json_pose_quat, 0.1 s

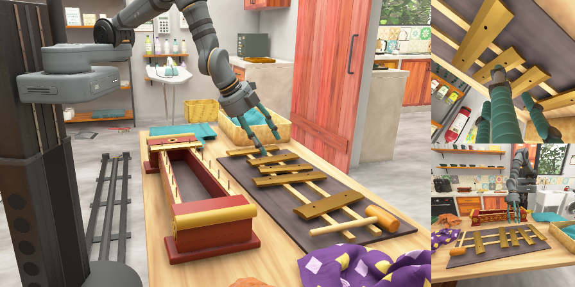R 670 16 109, 51 19 -84, -81 -22 -55, 67. Base. Camera 655 -974 440, -13 94 -32, 99 14 0
{"arm": {"position": [0.670, 0.016, 0.109], "rotation": [0.240, -0.765, 0.578, -0.154], "gripper": 0.067}, "base": [0.000, 0.000, 0.000]}

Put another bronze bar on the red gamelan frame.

{"arm": {"position": [0.714, 0.019, 0.090], "rotation": [0.239, -0.760, 0.582, -0.163]}}
